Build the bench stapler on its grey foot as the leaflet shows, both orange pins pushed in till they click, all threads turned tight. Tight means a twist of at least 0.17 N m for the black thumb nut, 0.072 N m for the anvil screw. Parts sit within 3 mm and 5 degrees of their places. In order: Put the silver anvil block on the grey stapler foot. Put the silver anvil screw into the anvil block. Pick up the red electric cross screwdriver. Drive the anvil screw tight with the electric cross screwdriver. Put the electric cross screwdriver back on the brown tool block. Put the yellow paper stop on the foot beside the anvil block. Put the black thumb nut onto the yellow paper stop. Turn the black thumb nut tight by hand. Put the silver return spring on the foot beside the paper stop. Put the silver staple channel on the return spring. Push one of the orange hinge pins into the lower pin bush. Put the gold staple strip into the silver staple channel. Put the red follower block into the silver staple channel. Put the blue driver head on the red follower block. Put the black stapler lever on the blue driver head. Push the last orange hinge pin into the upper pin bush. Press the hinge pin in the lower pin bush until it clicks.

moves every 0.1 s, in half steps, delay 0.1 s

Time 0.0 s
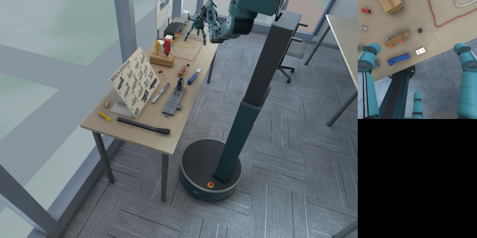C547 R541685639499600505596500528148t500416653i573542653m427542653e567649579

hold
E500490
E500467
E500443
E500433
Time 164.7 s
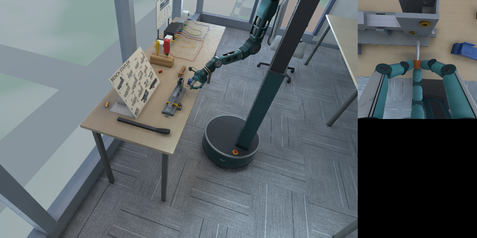C547 R537739559462592511567520571008t500484652i513507652m495503647e631667587

R498504495i489492494m502499499
Rt500509496i489492494m501500500
R501500502t500508496i491493494m499500500
Rt500507497i492493495m499501501
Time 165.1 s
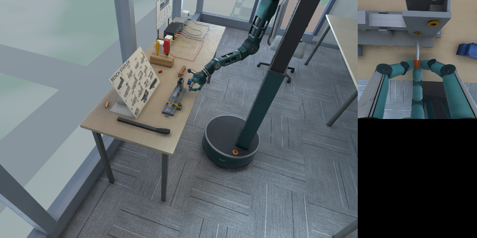C547 R536740557462592511568520571007t500484652i513507652m496502647e627667586

Rt500506497i493494496m498501501
Ri493494496
R492500501i493494496
R484500503501500502500i493494496
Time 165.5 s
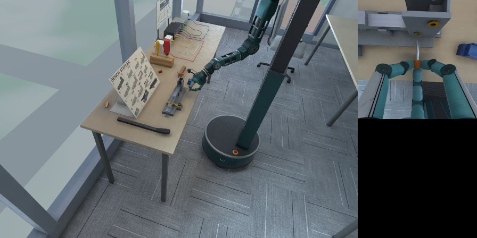C547 R536741558462592511568520571009t500484652i513508652m494503648e627667586

R478500505t500507497i492493496m501500500
R481500506i492493495m501499499
R483500506t500508497i492493495
R485500505i492493495
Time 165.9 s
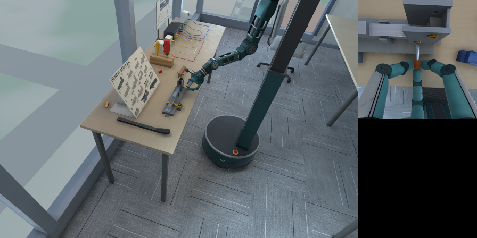C547 R532741559461591511567520571008t500484652i513508652m495503648e624666585

Rt500507497i492493495
Ri492493495
R499500503i493493496m499500501
Ri493494496
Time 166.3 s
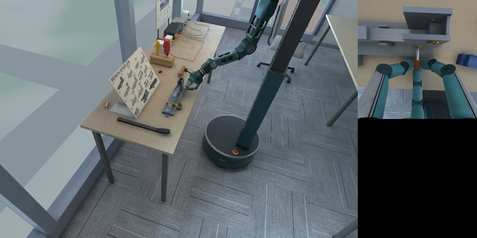C547 R530741559461591511567520571008t500484652i513508652m495503647e622666585

R500500500t500506497i493494496
Ri493494496
Ri493494496m499501500
R498500501i494494496
